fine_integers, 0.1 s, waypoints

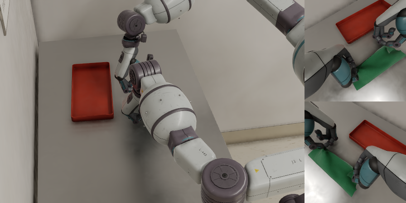R 693 -410 27, -52 14 -84, 84 24 -49, 0, tips 24 49 132, 28 67 134, 9 54 85. L 690 -237 27, -52 -15 -84, -85 22 49, 0, tips 24 -48 132, 28 -68 134, 9 -55 85. Base. Camera 873 1093 1135, -11 -78 -61, -99 15 -1
69304,-40986,2733,-16454,-20141,3148,0,2429,4941,13212,2773,6749,13421,878,5423,8500,68997,-23749,2724,16691,-19920,-3098,0,2447,-4839,13193,2775,-6813,13402,882,-5454,8513,0,0,0

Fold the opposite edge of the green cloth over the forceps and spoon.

68959,-40875,4155,-16962,-20618,2248,0,2428,4141,13312,2673,7549,13521,877,5380,8758,68615,-23907,4151,17173,-20360,-2213,387,2447,-3939,13293,2675,-7713,13502,882,-5454,9213,-31,0,-2
